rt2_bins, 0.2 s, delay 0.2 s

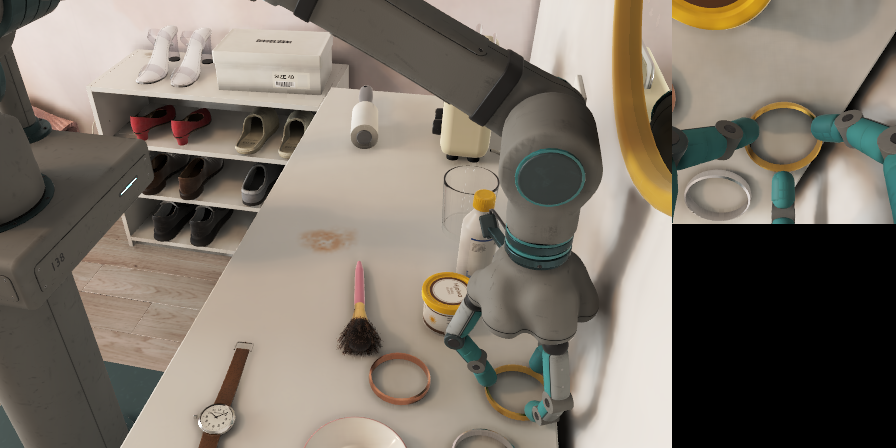R 739 -86 27, 7 0 -100, 99 -8 7, 53, tips 0 -34 177, 33 18 178, -32 18 178. Camera 652 -564 568, -20 78 -59, 97 23 -2

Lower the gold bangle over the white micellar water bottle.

0 122 148 157 128 134 128 203 128 129 127 127 127 127 130 127 127
